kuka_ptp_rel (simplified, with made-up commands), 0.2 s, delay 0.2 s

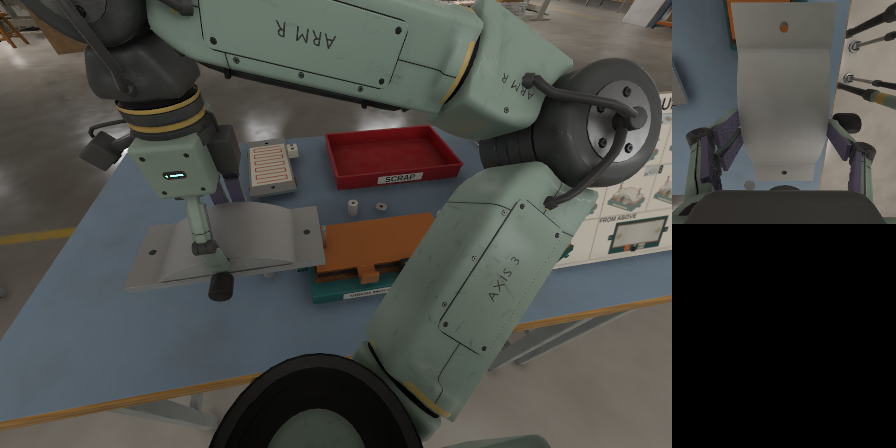R joints 58 118 -48 124 -42 103 -7, 479 93 1027, 0 0 -100, -100 1 0, 100. Torso joints 557. Base. Head -10 48. Camera 234 -13 1285, 66 -12 -74, -17 -98 0

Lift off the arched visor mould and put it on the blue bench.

PTP_REL {A1 -9.13, A2 -1.40, A3 -3.99, A4 0.37, A5 -3.58, A6 -1.66, A7 6.78}
GRIP(87.9)
